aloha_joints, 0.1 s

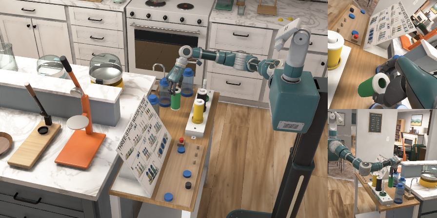R joints 48 58 -37 78 97 -78 -56, 566 -329 1023, 1 0 -100, 45 89 0, 46, tips 15 14 124, 24 75 125, 7 75 125, -9 41 58, -21 40 53. Torso joints 790. Base. Camera 416 1377 2185, 10 -79 -60, -99 -14 2
[0.836, 1.021, -0.650, 1.360, 1.689, -1.357, -0.982, 0.48, 0.015, 0.014, 0.124, 0.024, 0.075, 0.125, 0.007, 0.075, 0.125, -0.009, 0.041, 0.058, -0.021, 0.040, 0.053, 0.790, 0.000, 0.000, 0.000]

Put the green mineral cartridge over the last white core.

[0.863, 1.135, -0.632, 1.444, 1.774, -1.412, -0.946, 0.33, 0.017, 0.037, 0.120, 0.023, 0.064, 0.123, 0.006, 0.064, 0.122, -0.010, 0.042, 0.056, -0.021, 0.041, 0.051, 0.789, 0.000, 0.000, 0.000]
